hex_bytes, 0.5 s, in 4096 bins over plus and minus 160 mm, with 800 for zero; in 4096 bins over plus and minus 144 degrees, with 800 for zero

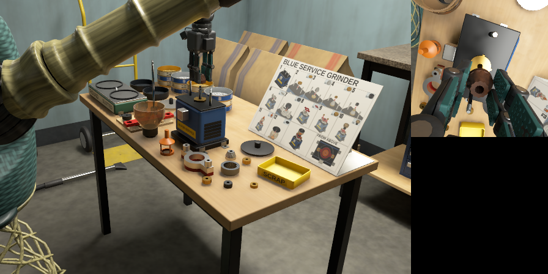R -7 373 1313, 0 100 0, 82 0 57, 33. Base. Camera 611, 1 41 91, 100 -2 0

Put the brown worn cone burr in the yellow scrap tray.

31E8F37398007FC7CABD3800800800
